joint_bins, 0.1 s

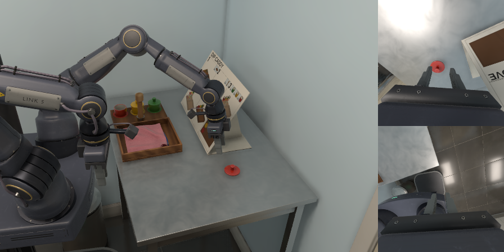R joints 25 -23 29 130 -9 71 10, 236 -229 272, 0 0 -100, -8 -100 0, 22. L joints -7 60 12 66 -35 53 6, 634 67 102, 18 -8 -98, 42 91 1, 44. Torso joints 574. Base. Camera 325 -945 900, 15 81 -56, 99 -17 2

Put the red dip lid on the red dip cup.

128 128 128 128 128 128 128 51 126 139 128 113 128 131 126 103 128 128 128 128
